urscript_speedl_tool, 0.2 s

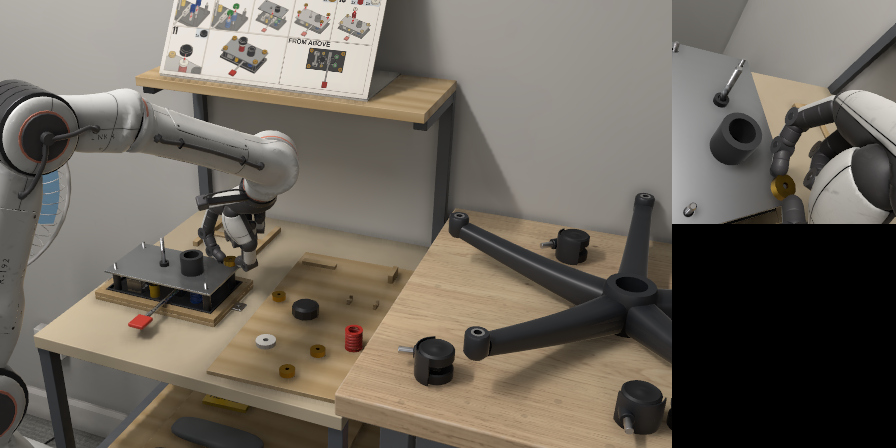R -188 729 1322, -2 100 4, -47 -5 88, 0, tips 11 50 155, 38 81 156, 9 63 99, -14 58 89, -31 58 80. Base. Camera 785, 0 44 90, 100 -1 0

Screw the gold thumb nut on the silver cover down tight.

speedl(in_tool([0.000, 0.000, 0.000, 0.00, 0.00, 0.00]), a=5)
rq_move(255)
set_thumb([0.018, -0.010, -0.002])
set_index([-0.006, 0.005, 0.003])
set_middle([0.000, 0.000, 0.000])
set_ring([0.000, 0.000, 0.000])
set_little([0.000, 0.000, 0.000])
set_base([0.000, 0.000, 0.00])
